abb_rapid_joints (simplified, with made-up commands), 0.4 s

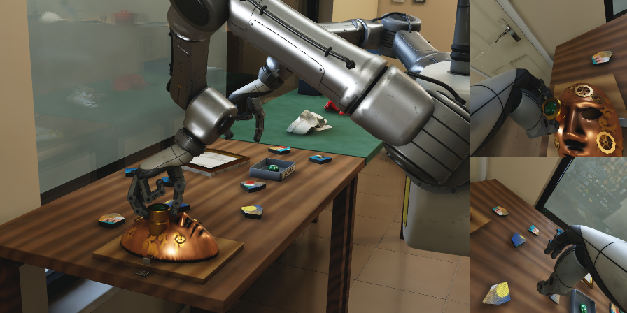R joints 72 89 -63 117 -108 66 -123, 564 -326 988, 0 0 -100, 100 -9 0, 57, tips 13 14 134, 26 87 135, 7 88 135, -11 43 71. L joints 122 28 -124 96 -96 57 -63, 613 35 910, 0 1 -100, -91 -41 0, 40, tips 14 -21 134, 25 -79 135, 6 -75 135, -11 -46 60. Torso joints 647. Base. Camera 46 1139 1389, 33 -90 -28, -94 -35 2
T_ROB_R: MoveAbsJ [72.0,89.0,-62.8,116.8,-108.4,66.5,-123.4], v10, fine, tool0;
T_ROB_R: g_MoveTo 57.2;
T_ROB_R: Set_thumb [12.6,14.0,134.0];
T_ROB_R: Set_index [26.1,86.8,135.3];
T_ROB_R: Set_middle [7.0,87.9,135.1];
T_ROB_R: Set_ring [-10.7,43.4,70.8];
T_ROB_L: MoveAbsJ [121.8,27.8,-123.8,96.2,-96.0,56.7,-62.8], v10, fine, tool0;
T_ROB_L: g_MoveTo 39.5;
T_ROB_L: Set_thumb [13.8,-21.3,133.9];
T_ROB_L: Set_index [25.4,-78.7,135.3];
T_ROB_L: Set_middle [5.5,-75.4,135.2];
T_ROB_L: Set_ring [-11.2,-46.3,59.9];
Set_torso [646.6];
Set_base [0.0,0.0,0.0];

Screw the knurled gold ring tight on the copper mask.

T_ROB_R: g_MoveTo 57.6;
T_ROB_R: Set_thumb [12.3,13.5,134.0];
T_ROB_R: Set_index [26.1,87.0,135.3];
T_ROB_R: Set_middle [7.0,87.9,135.0];
T_ROB_R: Set_ring [-10.7,44.1,70.4];
T_ROB_L: MoveAbsJ [121.9,27.6,-123.6,95.7,-95.5,57.0,-62.9], v10, fine, tool0;
T_ROB_L: g_MoveTo 42.5;
T_ROB_L: Set_thumb [13.6,-19.3,134.0];
T_ROB_L: Set_index [25.5,-80.2,135.4];
T_ROB_L: Set_middle [5.5,-76.4,135.2];
T_ROB_L: Set_ring [-11.2,-46.4,59.8];
Set_base [0.1,-0.1,0.0];
